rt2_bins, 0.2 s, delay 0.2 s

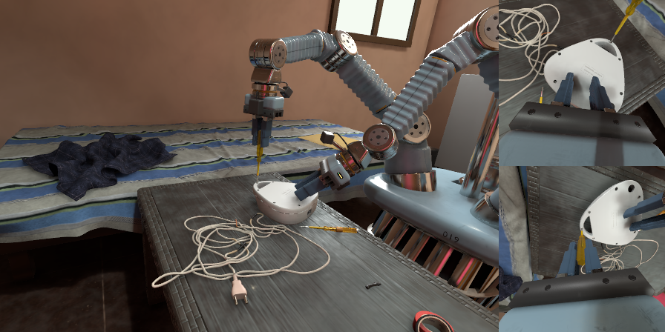R 583 -254 568, 0 0 -100, -44 90 0, 16. L 519 -134 463, 60 -44 -66, -59 -81 0, 33. Camera 964 404 763, -44 -83 -33, -89 45 6

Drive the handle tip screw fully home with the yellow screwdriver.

0 128 128 128 128 128 45 255 128 128 128 128 128 128 166
